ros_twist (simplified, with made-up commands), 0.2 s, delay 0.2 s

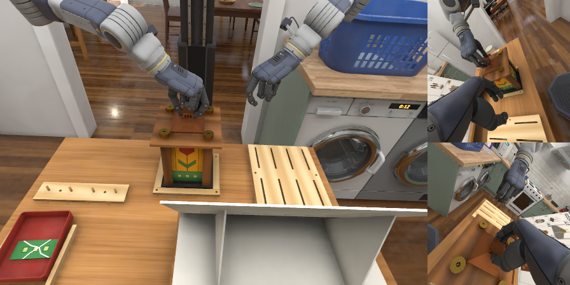R 449 5 212, -1 4 -100, 0 100 4, 21, tips 15 28 124, 24 63 125, 6 64 125, -10 42 56, -22 42 51. L 379 203 217, 0 0 -100, -34 94 0, 31, tips 15 -24 124, 24 -70 125, 6 -70 125, -10 -41 66, -22 -39 60. Base. Camera 973 46 577, -74 4 -67, 0 100 6

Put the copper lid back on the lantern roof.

right_twist: {linear: {x: 0.000, y: 0.000, z: 0.000}, angular: {x: 0.00, y: 0.00, z: 0.00}}
right_gripper: {position: 0.008}
right_thumb: {thumb_x: -0.011, thumb_y: -0.106, thumb_z: 0.032}
right_index: {index_x: 0.009, index_y: 0.067, index_z: 0.020}
right_middle: {middle_x: 0.003, middle_y: 0.054, middle_z: 0.018}
right_ring: {ring_x: 0.000, ring_y: 0.000, ring_z: 0.000}
right_little: {little_x: 0.000, little_y: 0.000, little_z: 0.000}
left_twist: {linear: {x: 0.000, y: 0.000, z: 0.000}, angular: {x: 0.00, y: 0.00, z: 0.00}}
left_gripper: {position: 0.031}
left_thumb: {thumb_x: 0.000, thumb_y: 0.000, thumb_z: 0.000}
left_index: {index_x: 0.000, index_y: 0.000, index_z: 0.000}
left_middle: {middle_x: 0.000, middle_y: 0.000, middle_z: 0.000}
left_ring: {ring_x: 0.000, ring_y: 0.000, ring_z: 0.000}
left_little: {little_x: 0.000, little_y: 0.000, little_z: 0.000}
cmd_vel: {linear: {x: 0.000, y: 0.000}, angular: {z: 0.00}}
